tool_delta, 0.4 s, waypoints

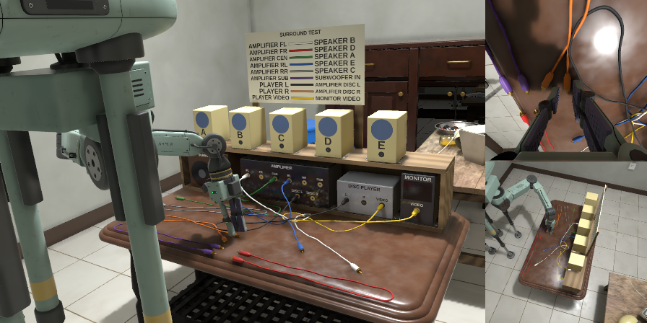R -62 530 1150, 17 98 -14, 64 0 77, 23. Base. Camera 562, -2 28 96, 100 8 0

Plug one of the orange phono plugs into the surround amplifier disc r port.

R503500511500500500500 B500500500
